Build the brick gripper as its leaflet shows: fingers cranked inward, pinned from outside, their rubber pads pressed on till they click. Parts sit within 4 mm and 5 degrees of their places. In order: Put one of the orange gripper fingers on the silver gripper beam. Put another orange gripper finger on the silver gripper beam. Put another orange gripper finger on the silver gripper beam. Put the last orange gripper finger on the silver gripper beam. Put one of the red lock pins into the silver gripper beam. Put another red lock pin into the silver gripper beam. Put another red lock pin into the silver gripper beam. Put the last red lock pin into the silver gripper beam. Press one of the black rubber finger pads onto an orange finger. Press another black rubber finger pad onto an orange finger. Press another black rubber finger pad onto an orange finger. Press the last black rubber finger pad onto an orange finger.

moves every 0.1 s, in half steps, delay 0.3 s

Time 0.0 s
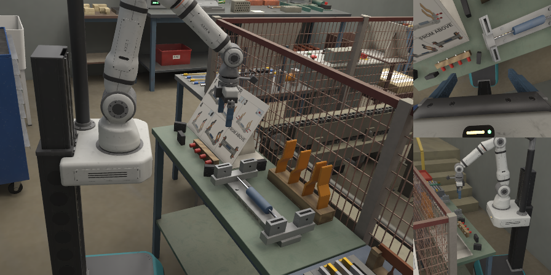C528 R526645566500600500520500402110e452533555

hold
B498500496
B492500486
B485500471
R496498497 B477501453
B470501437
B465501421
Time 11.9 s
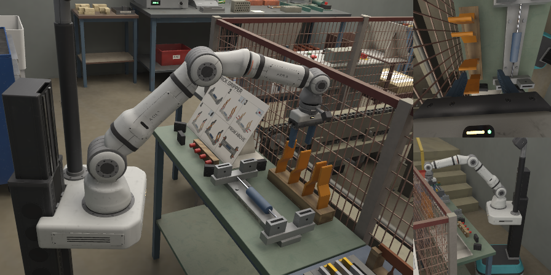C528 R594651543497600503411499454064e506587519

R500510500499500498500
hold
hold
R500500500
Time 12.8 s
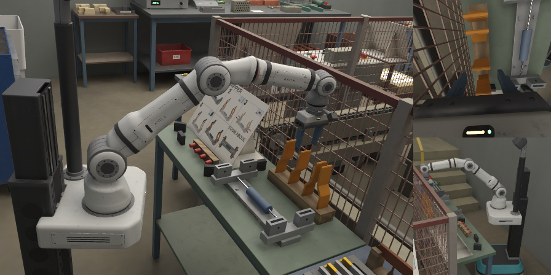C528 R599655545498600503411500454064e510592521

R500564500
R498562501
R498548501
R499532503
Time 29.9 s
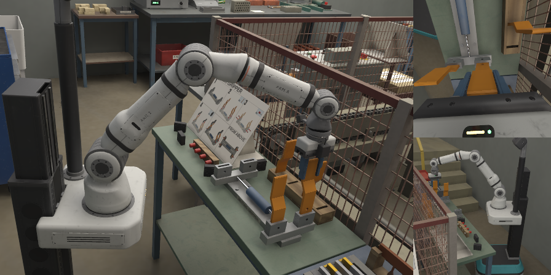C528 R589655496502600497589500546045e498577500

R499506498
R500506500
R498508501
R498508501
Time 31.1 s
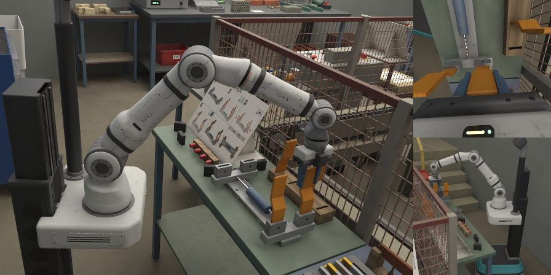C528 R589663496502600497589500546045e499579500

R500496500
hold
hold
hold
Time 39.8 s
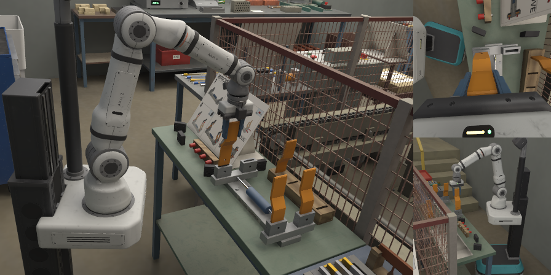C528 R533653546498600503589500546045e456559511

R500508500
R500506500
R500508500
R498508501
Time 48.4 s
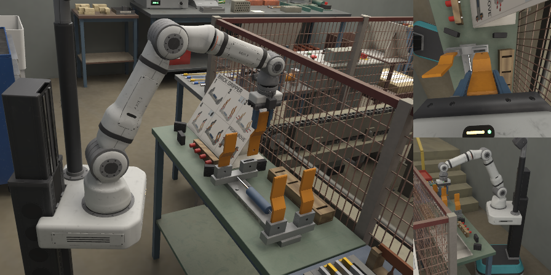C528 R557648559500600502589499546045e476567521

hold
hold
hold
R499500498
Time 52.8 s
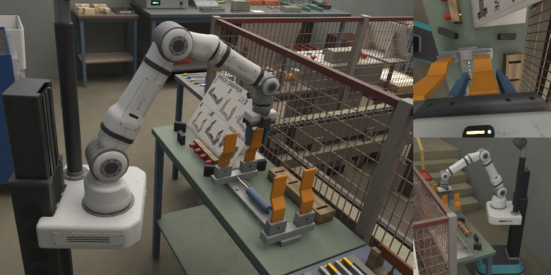C528 R557663559499600503589500546059e480569522

R518450463502504499500
R516442464502508499500
R502440481502512499500
R485446505502518499500
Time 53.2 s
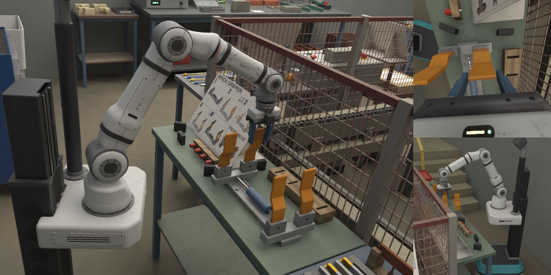C528 R560657553499600503589500546059e479568519

R464458532504528498500
R447474556507542497500
R433496569511554495500
R421518572511562495500
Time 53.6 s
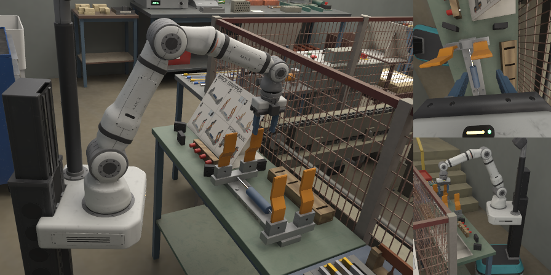C528 R559645551500600505594498535059e473565517

R420546561511566495500
R424570546512568492500
R428586531511568490500
R433592522508568489500
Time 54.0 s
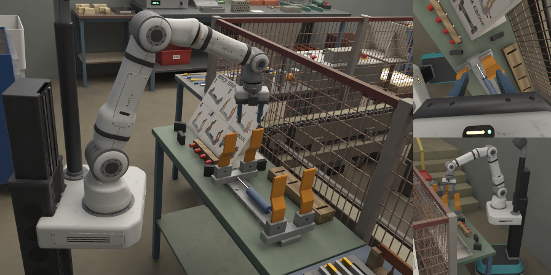C528 R544646565507599511600493495059e461561517

R438590522507566490500
R441586525507562490500
R442584527504560489500
R442586531502556490500
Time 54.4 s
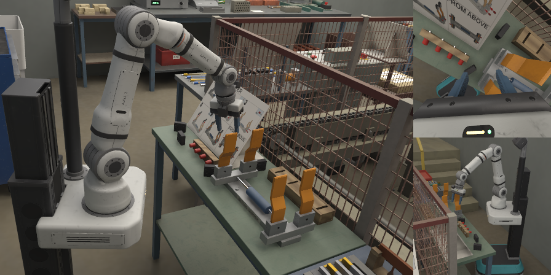C528 R528667572522597509580487442059e455560518

R447584533501546493500
R460578528501528497500
R477562517502514499500
R494544505
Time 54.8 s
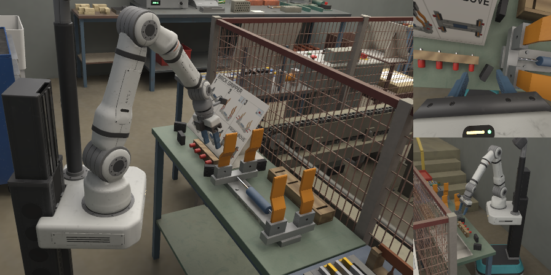C528 R517683578531595500553483417059e458563530

R503526501
hold
hold
hold
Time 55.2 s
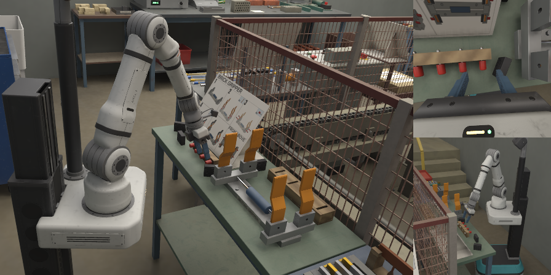C528 R513695581532595498545483412059e462566538

hold
R500500500500502500473
hold
R500500500500500500500
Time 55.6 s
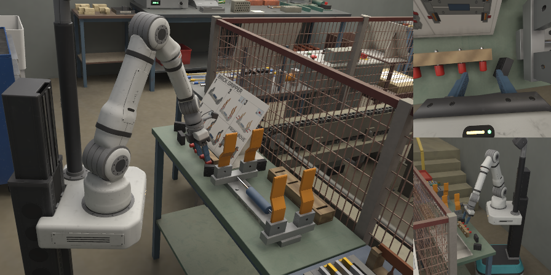C528 R514696581532595498545483412059e462566538

hold
hold
hold
hold
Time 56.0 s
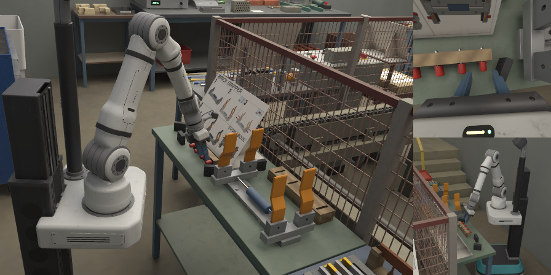C528 R514696581532595498544483412034e462567538

R504504500
R513510500498500501500
R518522500
R519534498
R514532498
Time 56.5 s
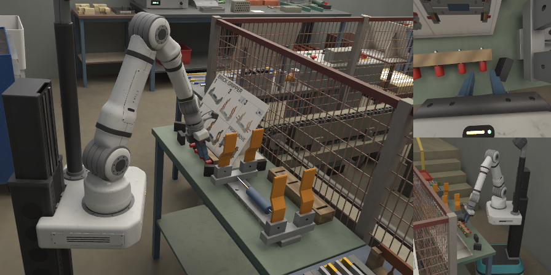C528 R514697581532595498545483412032e463567539

R509522500
R502510499500502500500
R500502500
R500500500
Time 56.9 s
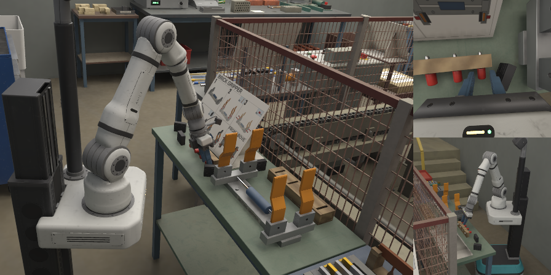C528 R518703581532595497545482412032e468571543

hold
R500500500500500500468
hold
hold
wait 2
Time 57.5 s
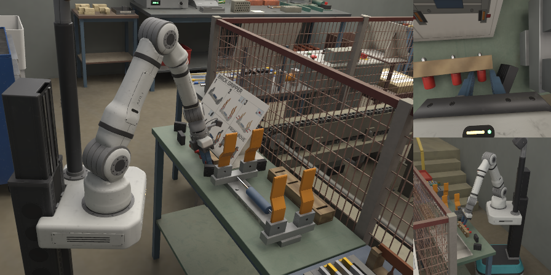C528 R518704581532595497544482412032e468571543

hold
hold
R491500495
R479500488
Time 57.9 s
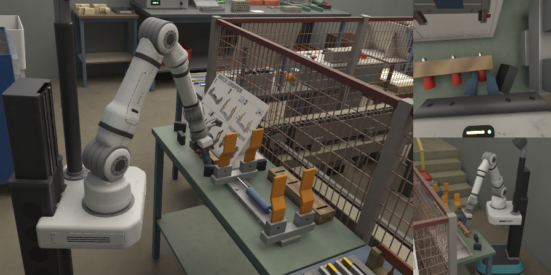C528 R518704581532595497544482412016e468571543

R466502483
R457500478
R457492474
R461480472
R478450471500498500500
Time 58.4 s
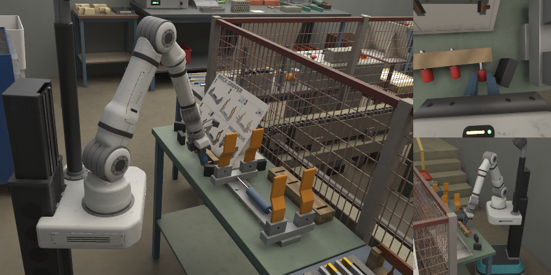C528 R513704578532595497544482412016e465569542

R497420470500494500500
R518396467501484502500
R532386470501472502500
R542388472502460504500
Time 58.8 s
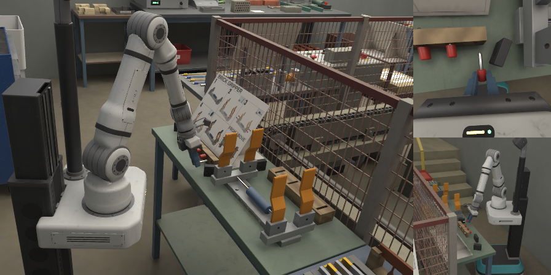C528 R507696572532595497545482412016e457563530

R544396471502452504500
R547402469502448504500
R550406466502446504500
R553406462500444504500
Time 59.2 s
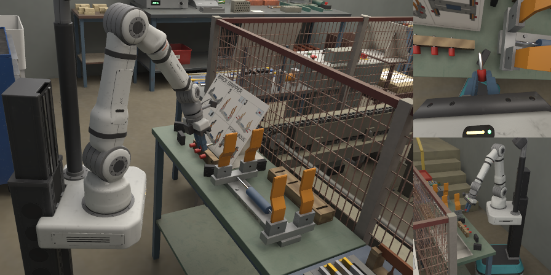C528 R514670565528596508568486428016e445557511

R558406453500440504500
R563410442499438507500
R567418431499438507500
R569430421498436505500
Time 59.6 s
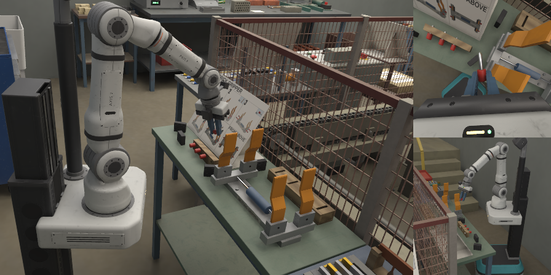C528 R525650557518596520592490461016e440556505

R571444410496436506500
R571458401496438506500
R571476396494442507500
R571488392494450505500
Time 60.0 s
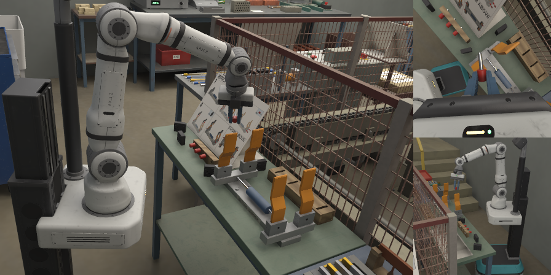C528 R537635543505597525600494501016e450557506

R570500390495464503500
R569514388496476502500
R570526390
R571538392
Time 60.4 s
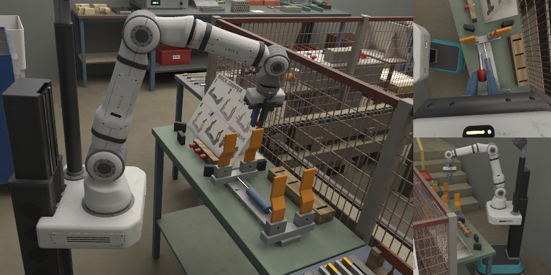C528 R554629518491597522591499542016e468562503

R571550396
R569560402
R569572411
R567584420
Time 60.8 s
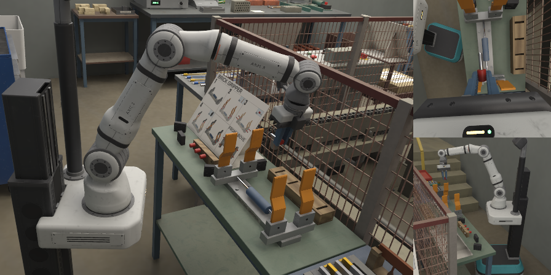C528 R569636495489597521589500546016e485569496

R565596432
R564606444
R562614458
R557618471
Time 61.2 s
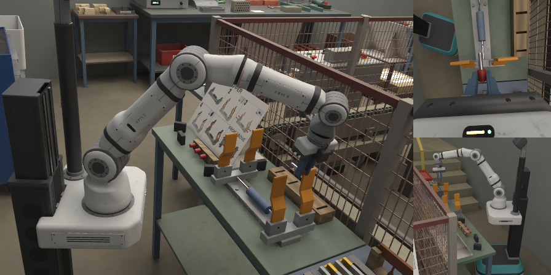C528 R584652478489597521589500546016e501582487

R551620485
R540614497
R529596511
R516568519
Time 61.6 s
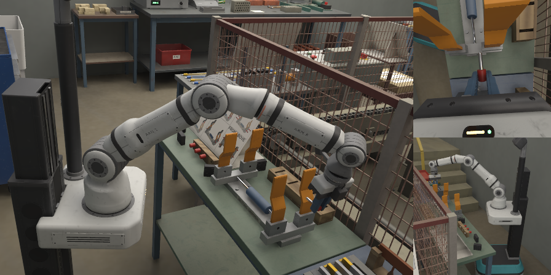C528 R596676471489597521589500546016e515599482

R502536523
R496514520
R496502511
hold
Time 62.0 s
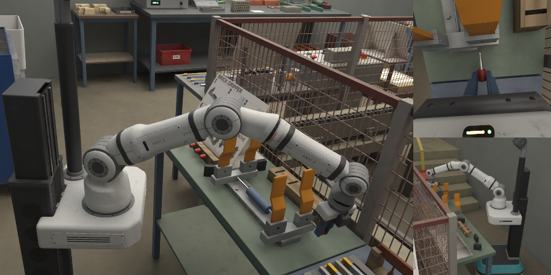C528 R600691473489597520589500546016e521606482

R498500501
hold
R499500503
R501498506
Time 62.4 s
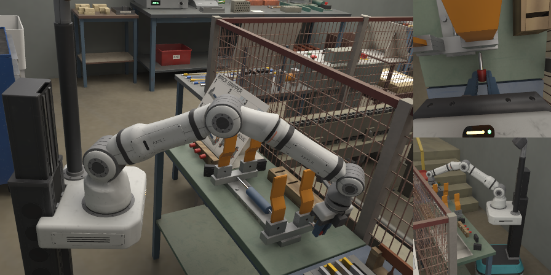C528 R599692475490597520589500546016e520605483

R500498509
R496498511
R494498511
R494498511
R494500511
